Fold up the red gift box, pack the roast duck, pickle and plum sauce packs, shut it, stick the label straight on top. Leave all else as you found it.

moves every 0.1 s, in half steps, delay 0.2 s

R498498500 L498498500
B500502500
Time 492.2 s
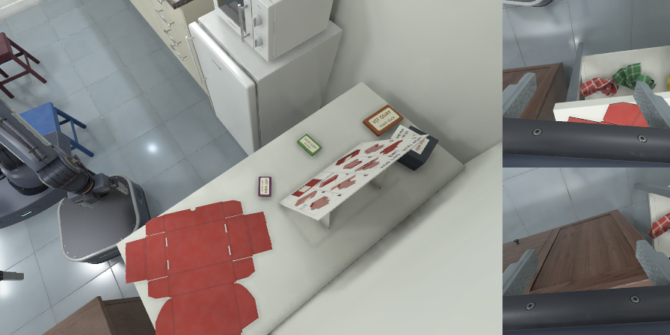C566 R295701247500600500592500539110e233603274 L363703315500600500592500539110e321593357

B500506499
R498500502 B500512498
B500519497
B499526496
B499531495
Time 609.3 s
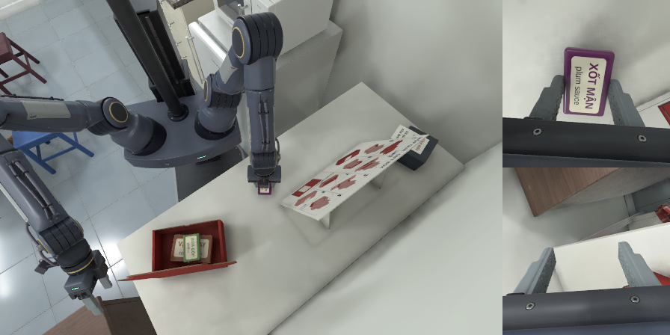C566 R385689238512578439477562575070e343601330 L497718331500600499600500496049e495593374

L433454446500494500500
L424474439500494500500
L421484437500494500500
L421490437500494502500
L419492438500494502500
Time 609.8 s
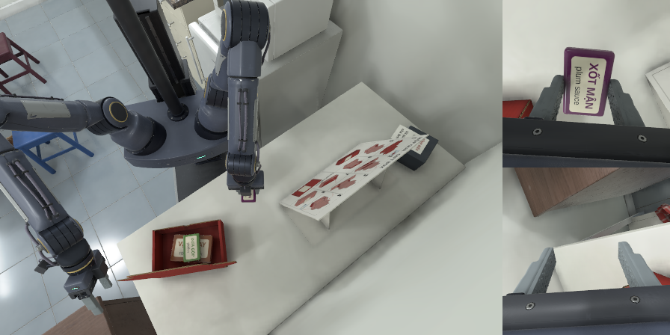C566 R385690238512578439477562575070e343601330 L480706317501600500600499501049e488592372

L419496438498494500500
L421498437498494500500
L419498436498494500500
L419498436500494500500
L419500436500494500500
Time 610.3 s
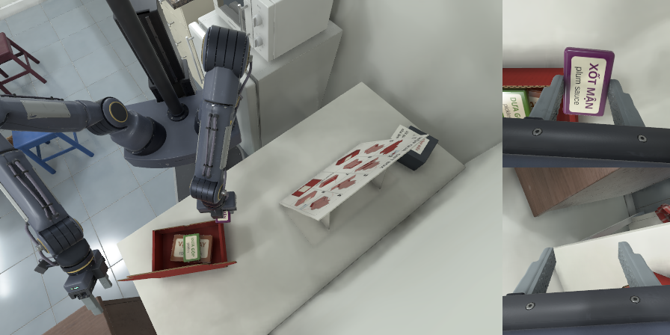C566 R385689238512578439477562575070e343601330 L458705299500600500600500507049e477596356

L419502436498494502500
L423502437498494502500
L424504439498494500500
L440504453
L471502478
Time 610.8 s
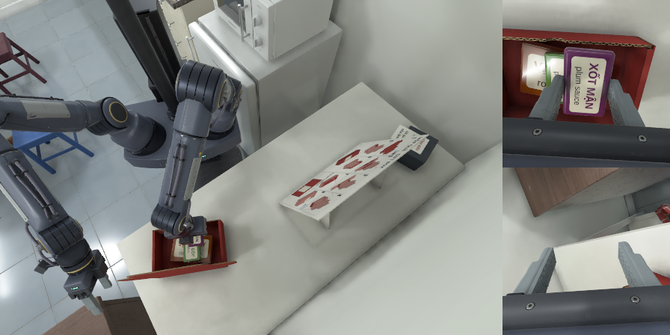C566 R385689238512578439477562575070e343601330 L437706281500600500599500513049e463605342

L496498497
hold
L502498502
L501520494500498500500
L500558484
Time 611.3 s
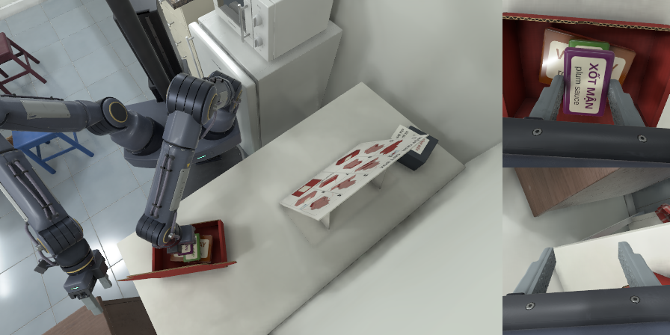C566 R385689238512578439477562575070e343601330 L433706278500600499599500513049e460607340

L500572482500498500500
L501556490
L502528500498500500517
L501510504500500500500
hold
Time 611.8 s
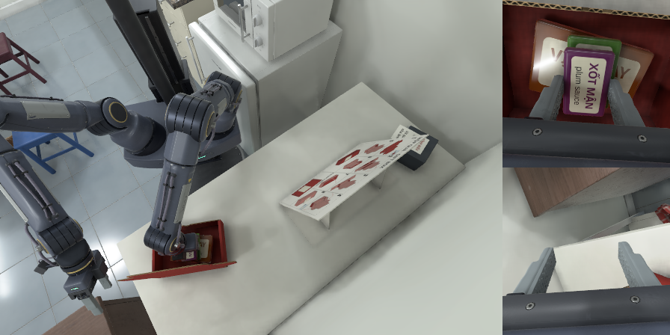C566 R385690238512578439477562575070e343601330 L433720275500600500599500514049e458615333

hold
L502498502
hold
L501474506
L500432512
L510416517498508498504
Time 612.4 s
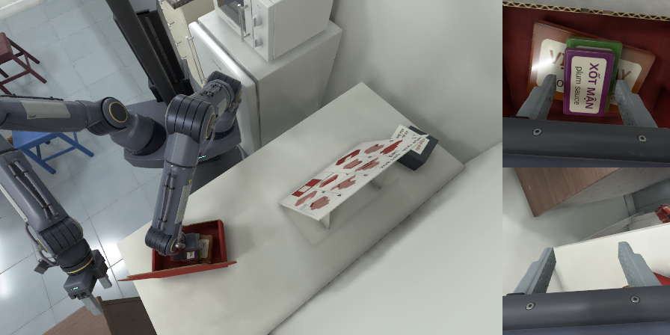C566 R385690238512578439477562575070e343601330 L433720275500600500599500514066e458614334

L530438516495520493500
L546466512493530489500
L552480510490534487500
L553486505490534487500
L553486503490534487500
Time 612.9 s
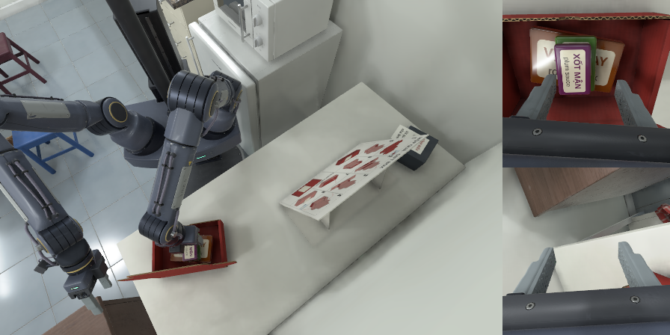C566 R385690238512578439477562575070e343601330 L440705278506600495600494498070e463604343

L551488502490532487500
L549488502490532487500
L548488500492534487500
L546486500492534487500
L548486500490534487500
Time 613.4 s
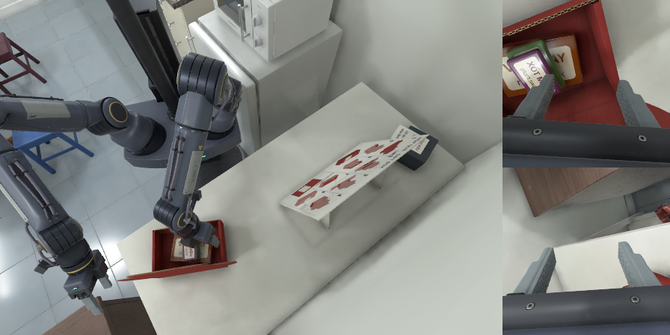C566 R385690238512578439477562575070e343601330 L453702278514598483593481469070e469599349

L546486498490532487500
L546488498490532487500
L548488498490534487500
L546486496491534489500
L546486494491534489500
